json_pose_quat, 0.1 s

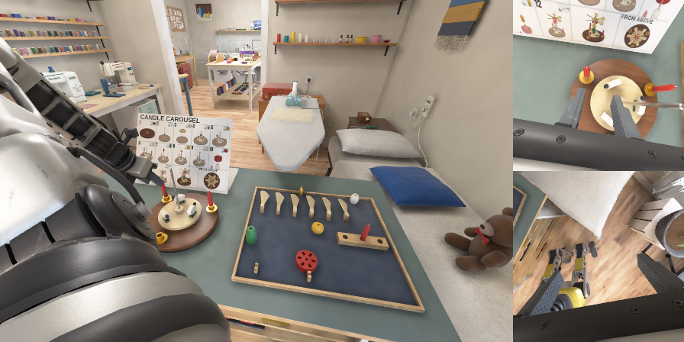R 300 -321 454, 0 0 -100, 0 -100 0, 110. L 173 654 165, 42 28 -87, 55 -83 0, 38. Base. Head 50 34. Camera 97 67 538, 53 64 -56, 77 -64 0
{"right": {"position": [0.300, -0.321, 0.454], "rotation": [0.000, 1.000, 0.000, 0.000], "gripper": 0.110}, "left": {"position": [0.173, 0.654, 0.165], "rotation": [0.077, -0.925, -0.278, -0.248], "gripper": 0.038}, "base": [0.000, 0.000, 0.000], "head": [0.871, 0.593]}

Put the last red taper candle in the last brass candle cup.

{"right": {"position": [0.300, -0.320, 0.454]}, "left": {"position": [0.166, 0.609, 0.145], "rotation": [0.074, -0.925, -0.277, -0.247]}}
